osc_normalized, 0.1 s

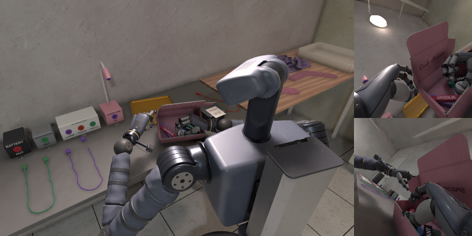R 468 103 888, 22 85 -48, 12 46 88, 28, tips 19 21 125, 24 64 125, 7 64 126, -10 40 66, -21 39 60. L 492 227 948, 65 -50 -57, -46 34 -82, 19, tips 14 -39 124, 23 -94 125, 6 -51 125, -10 -40 66, -21 -39 59. Base. Camera -374 340 1588, 78 -21 -58, -28 -96 -2

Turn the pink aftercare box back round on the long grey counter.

[0.000, 0.000, 0.000, 0.000, 0.000, 0.000, 0.40, -0.005, 0.011, -0.005, 0.000, 0.000, 0.000, 0.000, 0.000, 0.000, 0.000, 0.000, 0.000, 0.000, 0.000, 0.000, -0.005, 0.003, -0.001, 0.000, 0.000, 0.000, 0.82, 0.006, -0.032, -0.018, 0.000, 0.035, 0.004, -0.006, 0.024, -0.012, 0.000, 0.000, 0.000, 0.000, 0.000, 0.000, 0.000, 0.000, 0.000]
